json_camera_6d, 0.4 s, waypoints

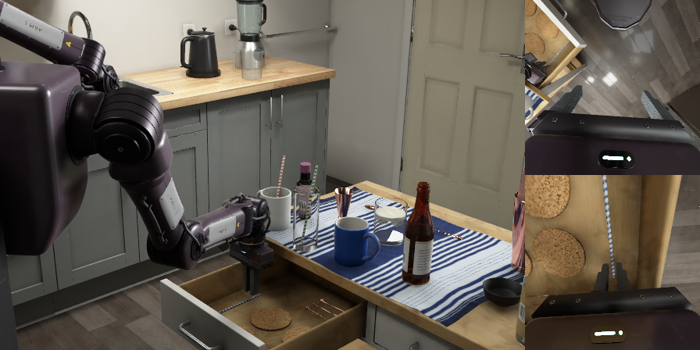R -29 280 1713, -1 94 34, -67 -26 70, 13. L -364 -14 1595, -1 94 34, -100 -3 6, 110. Camera 882, 1 -94 -34
{"right": {"position": [-0.029, 0.280, 1.713], "rotation": [-0.744, 0.216, -0.632, -0.668, -0.261, 0.697], "gripper": 0.013}, "left": {"position": [-0.364, -0.014, 1.595], "rotation": [-0.071, 0.338, -0.938, -0.997, -0.031, 0.064], "gripper": 0.110}}

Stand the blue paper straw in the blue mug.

{"right": {"position": [-0.029, 0.301, 1.720], "rotation": [-0.743, 0.224, -0.630, -0.669, -0.253, 0.699], "gripper": 0.013}, "left": {"position": [-0.364, -0.014, 1.595], "rotation": [-0.071, 0.338, -0.938, -0.997, -0.030, 0.064], "gripper": 0.110}}
